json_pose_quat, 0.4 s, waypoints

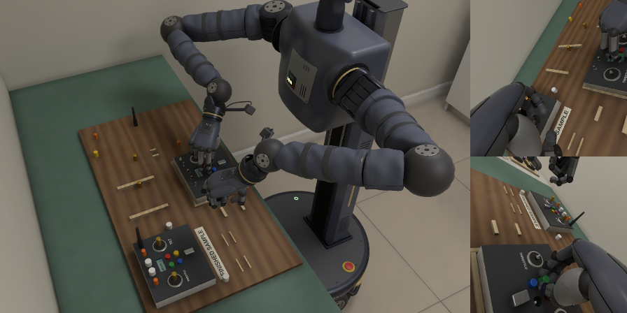R 412 7 58, 15 14 -98, 69 69 20, 4, tips 15 38 124, 24 57 125, 6 56 126, -10 43 56, -22 42 51. L 454 214 138, 0 0 -100, -81 59 0, 15, tips 17 -25 106, 17 -68 108, 6 -44 74, -10 -40 66, -21 -39 60. Base. Camera 764 894 1018, -32 -64 -69, -90 44 1
{"right": {"position": [0.412, 0.007, 0.058], "rotation": [0.042, 0.382, 0.919, 0.094], "gripper": 0.004, "thumb": [0.015, 0.038, 0.124], "index": [0.024, 0.057, 0.125], "middle": [0.006, 0.056, 0.126], "ring": [-0.010, 0.043, 0.056], "little": [-0.022, 0.042, 0.051]}, "left": {"position": [0.454, 0.214, 0.138], "rotation": [0.002, -0.453, 0.891, 0.001], "gripper": 0.015, "thumb": [0.017, -0.025, 0.106], "index": [0.017, -0.068, 0.108], "middle": [0.006, -0.044, 0.074], "ring": [-0.010, -0.040, 0.066], "little": [-0.021, -0.039, 0.060]}, "base": [0.000, 0.000, 0.000]}

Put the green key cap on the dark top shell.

{"right": {"position": [0.416, 0.011, 0.056], "rotation": [0.005, 0.383, 0.924, 0.004], "gripper": 0.000, "thumb": [0.014, 0.048, 0.120], "index": [0.022, 0.052, 0.123], "middle": [0.006, 0.050, 0.123], "ring": [-0.011, 0.043, 0.056], "little": [-0.021, 0.042, 0.051]}, "left": {"position": [0.455, 0.215, 0.138], "index": [0.017, -0.067, 0.108]}}
